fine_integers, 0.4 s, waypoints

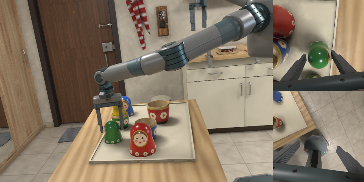R 442 12 1311, 0 0 -100, 0 -100 0, 128. L 543 722 926, 0 0 -100, 72 69 0, 86. Base. Camera -365 1520 1461, 64 -71 -29, -76 -64 -11
44216,1199,131099,31396,-4,-32,12800,54270,72224,92619,-12331,-28857,35,8641,0,0,0

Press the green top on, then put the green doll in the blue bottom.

44242,1201,131092,31391,-4,-53,12800,54281,72198,92618,-12331,-28856,43,4134,5,-10,-4
